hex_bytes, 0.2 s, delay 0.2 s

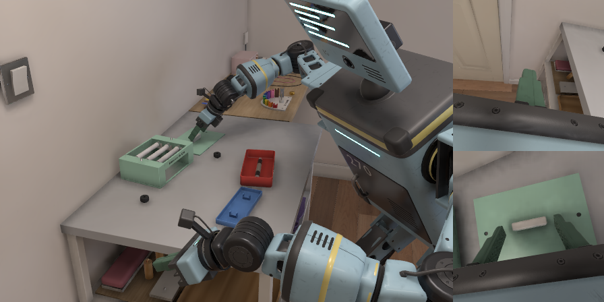R -110 645 1527, -51 82 24, 43 0 90, 80. L -128 559 673, -78 51 36, 42 0 91, 0. Base. Camera 683, 0 43 90, 100 0 0

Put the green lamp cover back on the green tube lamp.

8017FD80D800800800461800800800800800800FFF800800800
